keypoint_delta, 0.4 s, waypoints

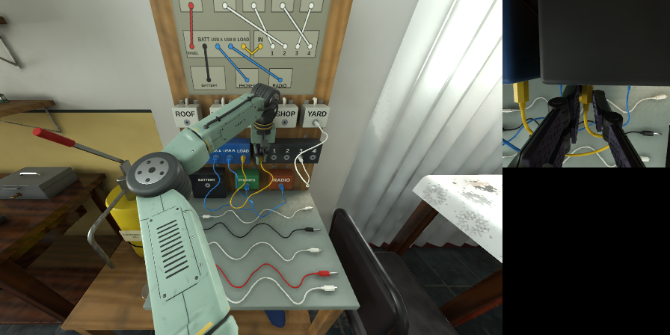R 40 332 592, -1 97 24, 100 0 1, 15. Base. Head 0 33. Camera 579, 0 54 84, 100 0 0

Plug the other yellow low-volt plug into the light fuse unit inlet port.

R500502498490499504510499504 B500500500 E500500
